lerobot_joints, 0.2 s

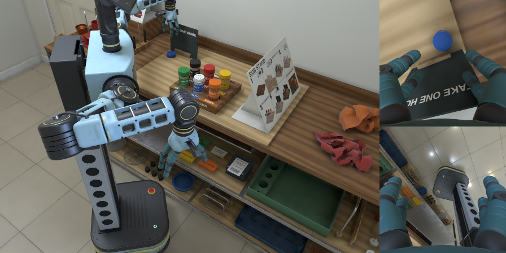R joints 63 129 -46 134 -62 93 -6, 242 -420 253, 0 0 -100, -95 -31 0, 112, tips 19 -66 131, 19 66 131, -19 66 131, -19 -66 131. L joints 109 96 -100 75 -94 98 89, 341 647 169, 0 0 -100, -35 94 0, 62, tips 19 39 131, 19 -39 130, -19 -39 131, -19 40 131. Torso joints 725. Base. Camera 138 -1035 966, 14 73 -67, 98 -18 2
{"right_j1.pos": 62.7, "right_j2.pos": 129.2, "right_j3.pos": -46.0, "right_j4.pos": 134.2, "right_j5.pos": -62.5, "right_j6.pos": 93.2, "right_j7.pos": -5.9, "right_grip.pos": 100, "right_thumb_x.pos": 18.6, "right_thumb_y.pos": -65.9, "right_thumb_z.pos": 131.1, "right_index_x.pos": 18.6, "right_index_y.pos": 65.9, "right_index_z.pos": 131.1, "right_middle_x.pos": -18.6, "right_middle_y.pos": 65.8, "right_middle_z.pos": 131.2, "right_ring_x.pos": -18.6, "right_ring_y.pos": -65.8, "right_ring_z.pos": 131.2, "left_j1.pos": 109.5, "left_j2.pos": 96.0, "left_j3.pos": -100.2, "left_j4.pos": 74.8, "left_j5.pos": -94.2, "left_j6.pos": 98.5, "left_j7.pos": 89.3, "left_grip.pos": 56, "left_thumb_x.pos": 19.1, "left_thumb_y.pos": 39.4, "left_thumb_z.pos": 130.9, "left_index_x.pos": 18.6, "left_index_y.pos": -39.2, "left_index_z.pos": 130.5, "left_middle_x.pos": -18.6, "left_middle_y.pos": -39.2, "left_middle_z.pos": 130.6, "left_ring_x.pos": -18.6, "left_ring_y.pos": 39.8, "left_ring_z.pos": 130.5, "t1.pos": 725.1, "forward.pos": 0.0, "left.pos": 0.0, "turn_left.pos": 0.0}

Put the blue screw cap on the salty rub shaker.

{"right_j1.pos": 62.7, "right_j2.pos": 129.1, "right_j3.pos": -45.9, "right_j4.pos": 134.2, "right_j5.pos": -62.5, "right_j6.pos": 93.2, "right_j7.pos": -5.8, "right_grip.pos": 100, "right_thumb_x.pos": 18.6, "right_thumb_y.pos": -65.8, "right_thumb_z.pos": 131.2, "right_index_x.pos": 18.6, "right_index_y.pos": 65.7, "right_index_z.pos": 131.2, "right_middle_x.pos": -18.6, "right_middle_y.pos": 65.7, "right_middle_z.pos": 131.2, "right_ring_x.pos": -18.6, "right_ring_y.pos": -65.7, "right_ring_z.pos": 131.2, "left_j1.pos": 107.9, "left_j2.pos": 96.4, "left_j3.pos": -102.0, "left_j4.pos": 75.1, "left_j5.pos": -93.2, "left_j6.pos": 95.2, "left_j7.pos": 89.4, "left_grip.pos": 56, "left_thumb_x.pos": 19.1, "left_thumb_y.pos": 39.4, "left_thumb_z.pos": 130.4, "left_index_x.pos": 18.6, "left_index_y.pos": -39.5, "left_index_z.pos": 130.5, "left_middle_x.pos": -18.6, "left_middle_y.pos": -39.5, "left_middle_z.pos": 130.6, "left_ring_x.pos": -18.6, "left_ring_y.pos": 39.3, "left_ring_z.pos": 130.5, "t1.pos": 725.1, "forward.pos": 0.0, "left.pos": -0.1, "turn_left.pos": 0.0}
